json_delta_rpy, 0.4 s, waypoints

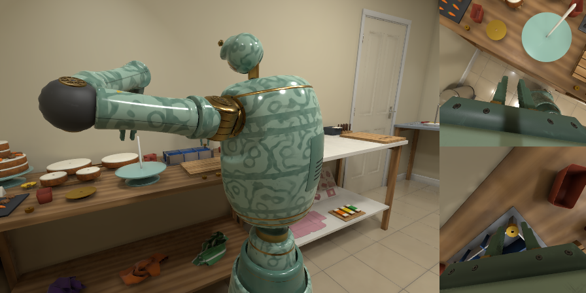R 645 -393 923, 1 1 -100, -84 -55 -2, 36. L 411 304 1107, 40 0 -92, -24 -97 -10, 22. Base. Camera -253 689 1222, 57 -79 -22, -82 -57 -3

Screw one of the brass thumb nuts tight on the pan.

{"right": {"position": {"x": 0.1, "y": 0.8, "z": 0.1}, "rotation": {"roll": -0.4, "pitch": -0.3, "yaw": 53.9}}, "left": {"position": {"x": 0.1, "y": 0.4, "z": 0.0}}, "base": {"forward": 0.0, "left": -0.1, "turn_left": 0.0}}
